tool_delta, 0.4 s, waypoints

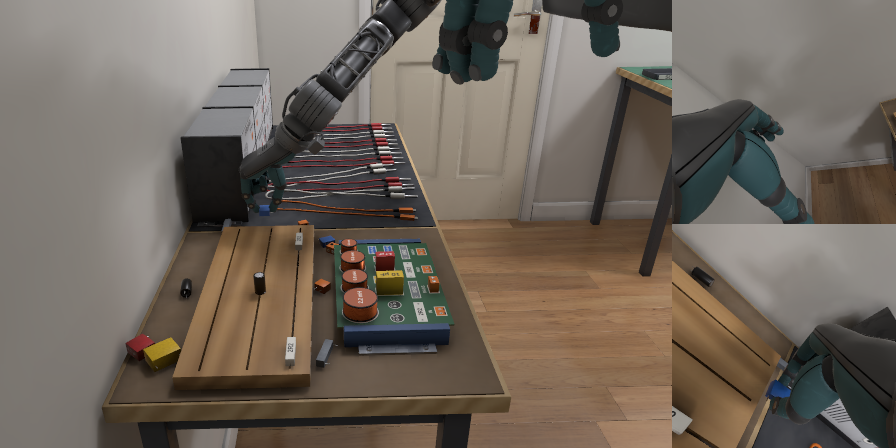R -146 451 964, -2 99 13, -100 -1 -8, 7, tips 15 30 124, 16 60 125, 7 45 63, -10 42 57. L 118 55 339, 0 100 0, 90 0 43, 96, tips 15 12 123, 21 -106 124, 4 -106 125, -13 -107 122. Base. Camera 514, 0 45 89, 100 1 0

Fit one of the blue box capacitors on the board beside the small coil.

R539504489496500466493t501513496i502487496m500500500r500500500 L500500500 B500500500
